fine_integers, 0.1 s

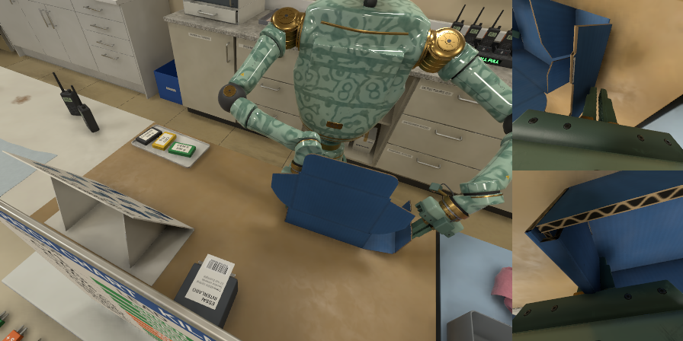R 487 -80 21, 39 -4 -92, 8 100 -1, 9. L 506 267 56, 23 -48 -85, 5 87 -48, 6. Base. Camera 1026 -59 717, -67 -18 -72, -30 95 4
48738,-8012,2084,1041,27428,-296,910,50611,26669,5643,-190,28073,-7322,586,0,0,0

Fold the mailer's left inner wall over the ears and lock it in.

48897,-8140,1514,1155,27179,-434,618,50464,25422,7182,-302,27501,-6666,2101,1,-1,-1
